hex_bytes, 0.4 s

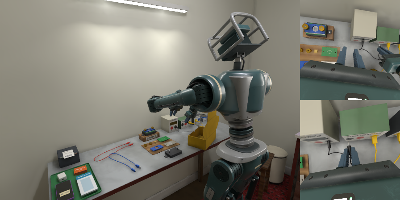R 308 537 1410, -31 87 39, 78 -1 63, 10. L 168 429 1295, -21 87 45, 91 0 42, 22. Base. Camera 629, -1 23 97, 100 4 0

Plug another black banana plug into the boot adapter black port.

7547E79B77797FB8F3FFF8725EF5537A881A883CBA800800800
